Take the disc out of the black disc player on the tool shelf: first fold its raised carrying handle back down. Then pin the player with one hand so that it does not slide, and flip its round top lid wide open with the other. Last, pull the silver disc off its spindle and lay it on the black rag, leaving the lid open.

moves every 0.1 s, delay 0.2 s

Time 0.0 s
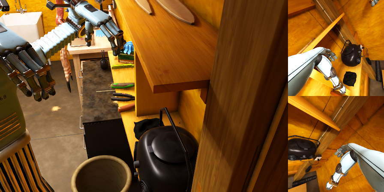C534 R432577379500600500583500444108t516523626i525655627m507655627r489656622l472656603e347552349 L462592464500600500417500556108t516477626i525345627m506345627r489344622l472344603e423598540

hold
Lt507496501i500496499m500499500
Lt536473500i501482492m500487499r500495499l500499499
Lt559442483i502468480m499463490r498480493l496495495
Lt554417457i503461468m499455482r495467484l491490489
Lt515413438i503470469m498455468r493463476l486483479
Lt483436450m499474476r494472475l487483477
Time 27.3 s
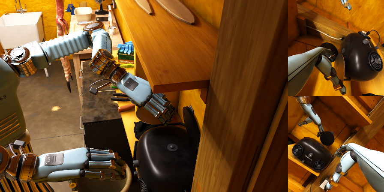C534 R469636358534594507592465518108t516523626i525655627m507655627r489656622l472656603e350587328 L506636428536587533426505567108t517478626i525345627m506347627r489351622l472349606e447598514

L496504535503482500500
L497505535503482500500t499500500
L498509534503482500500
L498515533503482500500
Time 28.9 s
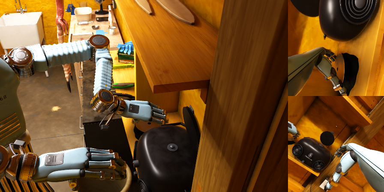C534 R469636358534594507592465518108t516523626i525655627m507655627r489656622l472656603e350587328 L505677458513584553401505517108t516479626i525345627m506347627r489351622l472349606e450615511

L499507501
hold
hold
hold
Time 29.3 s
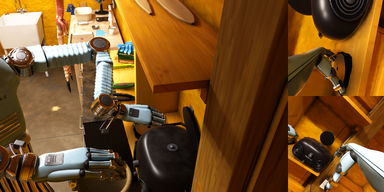C534 R469636358534594507592465518108t516523626i525655627m507655627r489656622l472656603e350587328 L505681458513584553402505517108t516479626i525345627m506347627r489351622l472349606e450617511

hold
Lt501501500i500501500m500498500r500498500l500499499
Lt501503499i500496498m500494498r500492498l500494495
Lt501504497i500493496m500491496r500487496l500490492
Lt500504497i500493496m500492496r500488496l500491492
Li500495498
Lt500502499r500497499
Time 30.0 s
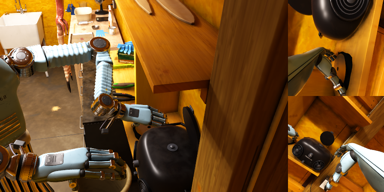C534 R469636358534594507592465518108t516523626i525655627m507655627r489656622l472656603e350587328 L505681458513584553402505517108t516483624i525340624m506340624r489341620l472341600e450617511

Le502492496
L500500499e504484494
Le503481491
Le503481492
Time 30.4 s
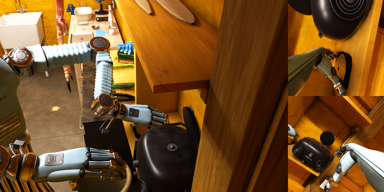C534 R469636358534594507592465518108t516523626i525655627m507655627r489656622l472656603e350587328 L505681458513584553402505517108t516485623i525337623m506337623r489337618l472338597e450613510

Le503479490
Le503478488
Le502479489
Le502481487
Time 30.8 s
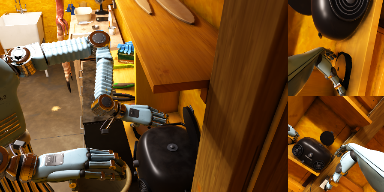C534 R469636358534594507592465518108t516523626i525655627m507655627r489656622l472656603e350587328 L505681458513584553402505517108t516485622i525337623m506337623r489337618l472338597e452605505

L499497500e501482488
L498488500e498483497
L496481500e496488503
L494474500e494487508
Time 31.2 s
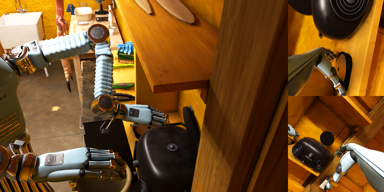C534 R469636358534594507592465518108t516523626i525655627m507655627r489656622l472656603e350587328 L505680458513584553402505517108t516485622i525337623m506337623r489337618l472338597e452597501

L488471498499500500500e493486510
L475470496497500501500e491485512
L464470495496500501500
L458471494495500501500
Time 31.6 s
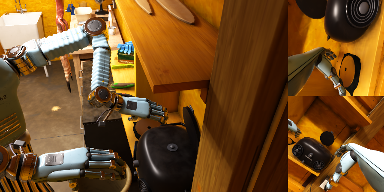C534 R469636358534594507592465518108t516523626i525655627m507655627r489656622l472656603e350587328 L501669457513585551402505517108t516485622i525337623m506337623r489337618l472338597e449591506

L456472493495499502500
L458474493496499502500
L464478494496500502500e494484498
L476486495e494476493
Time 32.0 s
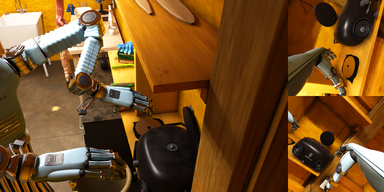C534 R469636358534594507592465518108t516523626i525655627m507655627r489656622l472656603e350587328 L483656454512589544402505517108t516485622i525337623m506337623r489337618l472338597e445586510

L487493496e494471487
L490499491499502502500e488456473
L491498493499501502500e476437461
L496492504500498500500e471444467
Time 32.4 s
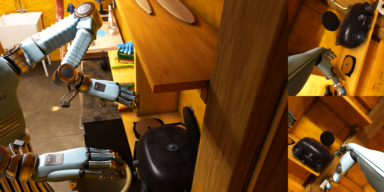C534 R469636358534594507592465518108t516523626i525655627m507655627r489656622l472656603e350587328 L473651451511591541402504517108t516485622i525337623m506337623r489337618l472338597e442572503

L499492507500497499500e481471486
L500497504
hold
hold
